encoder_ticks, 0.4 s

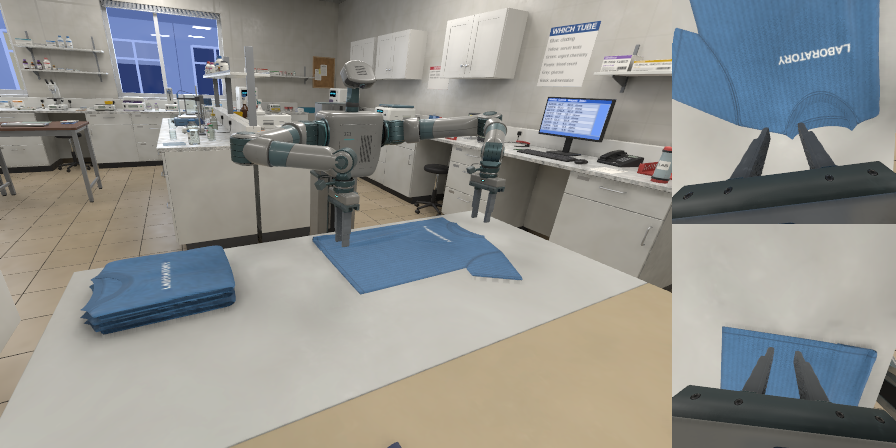R joints 90 51 -91 102 -92 87 -39, 622 -308 100, 5 0 -100, -100 0 -5, 37. L joints 106 49 -114 102 -84 75 -40, 619 314 99, 4 0 -100, -100 0 -4, 52. Torso joints 648. Base. Camera 1477 -746 555, -83 40 -38, 42 91 4
3075,2623,1015,3204,999,3043,1605,37,3251,2606,756,3205,1089,2902,1596,52,648,0,0,2048

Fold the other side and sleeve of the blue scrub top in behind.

3046,2562,1008,3074,996,3030,1537,52,3199,2554,763,3085,1104,2888,1530,52,648,0,0,2048
